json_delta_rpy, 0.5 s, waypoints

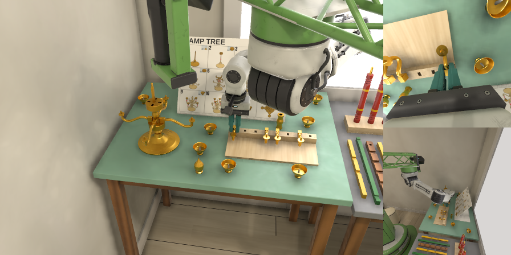R 691 -142 46, 3 -3 -100, 63 78 0, 12. Base. Camera -120 425 765, 73 -36 -59, -47 -88 -4

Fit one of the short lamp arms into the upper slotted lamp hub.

{"arm": {"position": {"x": -0.1, "y": 2.0, "z": 24.5}, "grip": 0.00}}
